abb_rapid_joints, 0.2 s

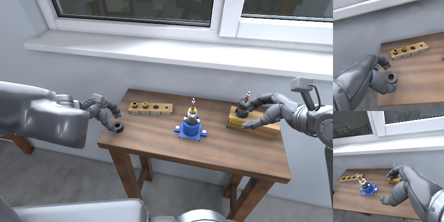R joints -12 60 68 126 -90 85 -123, 367 -416 188, 32 60 -73, 88 -47 0, 60, tips 15 9 124, 23 84 125, 7 84 125, -10 40 66, -21 39 59. L joints 92 34 -84 115 51 -66 92, 510 -3 42, -2 -42 -91, -100 4 0, 55, tips 15 -12 124, 24 -82 125, 6 -83 125, -10 -40 66, -21 -39 59. Torso joints 179. Camera 9 -175 586, 71 -3 -71, -7 -100 -2
T_ROB_R: MoveAbsJ [-12.3,60.4,68.1,126.4,-90.0,85.4,-123.4], vmax, fine, tool0;
T_ROB_R: g_MoveTo 60.0;
T_ROB_R: Set_thumb [15.1,9.0,123.9];
T_ROB_R: Set_index [23.5,84.2,125.4];
T_ROB_R: Set_middle [6.7,83.8,125.1];
T_ROB_R: Set_ring [-9.6,40.1,65.9];
T_ROB_R: Set_little [-20.9,39.4,59.5];
T_ROB_L: MoveAbsJ [91.8,34.5,-83.9,115.0,50.5,-66.2,92.3], vmax, fine, tool0;
T_ROB_L: g_MoveTo 55.1;
T_ROB_L: Set_thumb [15.3,-12.1,124.4];
T_ROB_L: Set_index [23.6,-81.8,125.1];
T_ROB_L: Set_middle [6.2,-82.6,125.2];
T_ROB_L: Set_ring [-9.8,-40.0,65.7];
T_ROB_L: Set_little [-21.3,-38.7,59.2];
Set_torso [178.9];

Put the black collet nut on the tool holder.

T_ROB_R: Set_thumb [15.2,9.0,123.9];
T_ROB_R: Set_index [23.4,84.0,125.3];
T_ROB_R: Set_middle [6.7,83.9,125.1];
T_ROB_R: Set_ring [-9.6,40.1,65.6];
T_ROB_R: Set_little [-20.7,39.5,59.6];
T_ROB_L: MoveAbsJ [89.8,34.6,-84.7,114.6,48.3,-64.7,92.1], vmax, fine, tool0;
T_ROB_L: g_MoveTo 45.8;
T_ROB_L: Set_thumb [15.3,-17.1,123.9];
T_ROB_L: Set_index [23.6,-77.4,125.0];
T_ROB_L: Set_middle [6.2,-77.2,125.2];
T_ROB_L: Set_ring [-9.8,-40.0,66.6];
T_ROB_L: Set_little [-21.0,-38.7,59.3];
